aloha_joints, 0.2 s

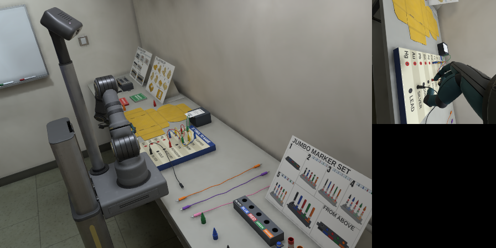R joints -86 27 9 111 -57 59 94, 158 387 162, 19 -32 -93, 87 50 0, 13, tips 14 22 90, 14 58 92, 6 37 62. Torso joints 587. Base. Camera -106 -1198 981, 31 84 -45, 90 -41 -14
[-1.498, 0.470, 0.149, 1.932, -0.997, 1.031, 1.645, 0.16, 0.014, 0.022, 0.090, 0.014, 0.058, 0.092, 0.006, 0.037, 0.062, 0.587, 0.000, 0.000, 0.000]

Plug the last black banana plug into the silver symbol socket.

[-1.497, 0.475, 0.149, 1.925, -0.996, 1.032, 1.640, 0.16, 0.014, 0.022, 0.090, 0.014, 0.059, 0.092, 0.006, 0.036, 0.062, 0.587, 0.001, -0.051, 0.000]
